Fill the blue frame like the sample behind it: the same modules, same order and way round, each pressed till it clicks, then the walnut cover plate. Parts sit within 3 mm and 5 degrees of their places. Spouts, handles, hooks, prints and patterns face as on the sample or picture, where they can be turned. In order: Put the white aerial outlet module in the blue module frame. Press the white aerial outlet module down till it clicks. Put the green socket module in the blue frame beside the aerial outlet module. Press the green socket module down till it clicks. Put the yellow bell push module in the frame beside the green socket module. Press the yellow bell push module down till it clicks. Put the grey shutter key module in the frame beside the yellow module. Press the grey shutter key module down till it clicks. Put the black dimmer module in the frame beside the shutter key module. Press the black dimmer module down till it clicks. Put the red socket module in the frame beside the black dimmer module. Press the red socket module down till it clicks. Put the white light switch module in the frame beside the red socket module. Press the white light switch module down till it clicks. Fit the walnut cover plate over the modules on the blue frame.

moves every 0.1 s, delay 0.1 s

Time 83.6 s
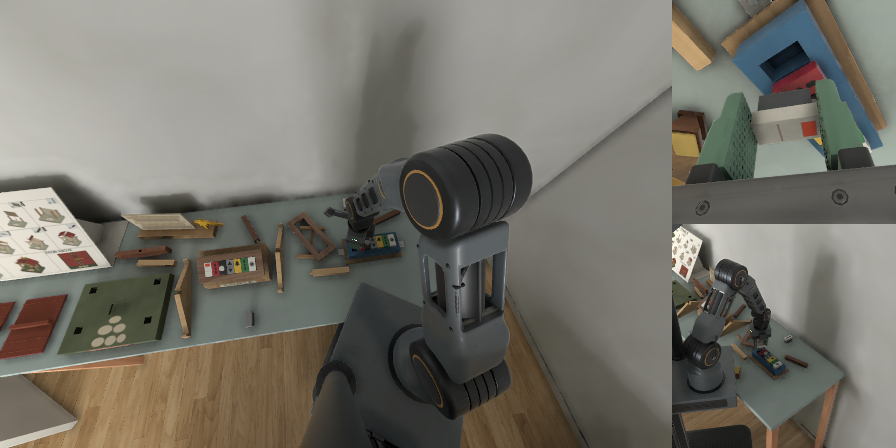C561 R513671332500600499520501598043e529550290 E524561

R497506500500481500500
R499505500500482500500
R499504500500483500500
R500502500500490500500
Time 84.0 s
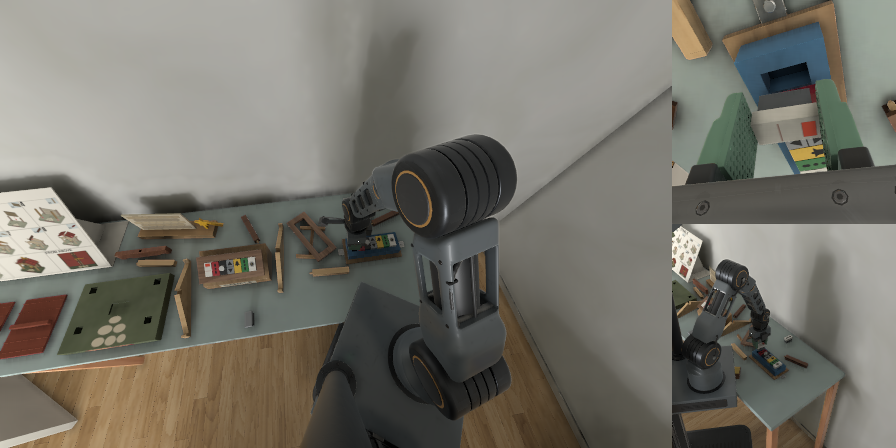C561 R512673332500600499491501600043e528551291 E524561

hold
hold
R500500500
hold
R497502499501499501500
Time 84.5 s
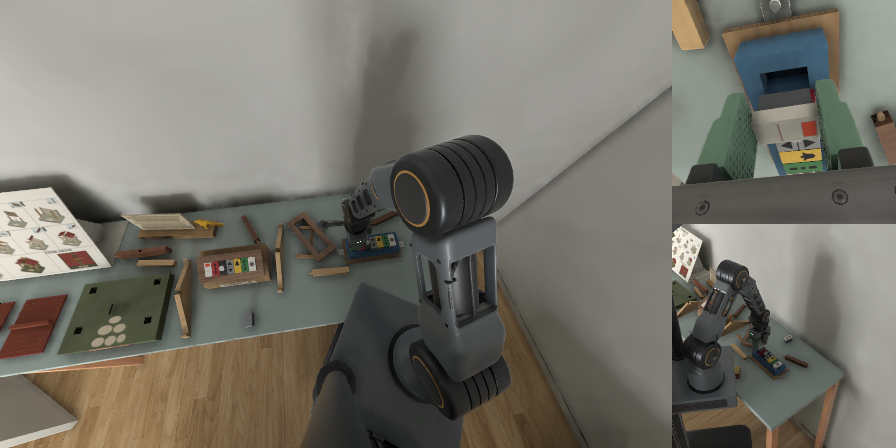C561 R512674332500600499485501599043e528551292 E524561

R495504499
R496508499
R498511500
R500509500
